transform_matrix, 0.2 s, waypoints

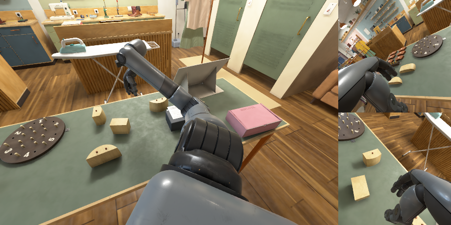R 495 -534 227, -25 25 -94, 86 -39 -33, 42, tips 17 18 124, 26 76 125, 6 76 124, -15 77 121. L 550 184 284, 20 -4 -98, -96 20 -21, 67, tips 17 -5 123, 27 -89 125, 6 -88 124, -16 -89 121. Base. Head -66 43. Camera 84 -76 630, 29 -67 -68, -92 -40 0
right matrix: 0.450 0.859 -0.246 0.495 0.886 -0.393 0.247 -0.534 0.115 -0.329 -0.937 0.227; gripper: 0.042; thumb: 0.017 0.018 0.124; index: 0.026 0.076 0.125; middle: 0.006 0.076 0.124; ring: -0.015 0.077 0.121
left matrix: -0.200 -0.958 0.204 0.550 -0.980 0.196 -0.037 0.184 -0.004 -0.207 -0.978 0.284; gripper: 0.067; thumb: 0.017 -0.005 0.123; index: 0.027 -0.089 0.125; middle: 0.006 -0.088 0.124; ring: -0.016 -0.089 0.121
base: 0.000 0.000 0.000
head: -1.156 0.751

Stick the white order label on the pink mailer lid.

right matrix: 0.533 0.793 -0.294 0.464 0.840 -0.457 0.292 -0.577 0.097 -0.403 -0.910 0.212; gripper: 0.041; thumb: 0.017 0.018 0.123; index: 0.026 0.077 0.125; ring: -0.016 0.077 0.121
left matrix: -0.195 -0.959 0.208 0.550 -0.981 0.192 -0.036 0.184 -0.005 -0.211 -0.978 0.284; thumb: 0.017 -0.004 0.123; index: 0.027 -0.087 0.125
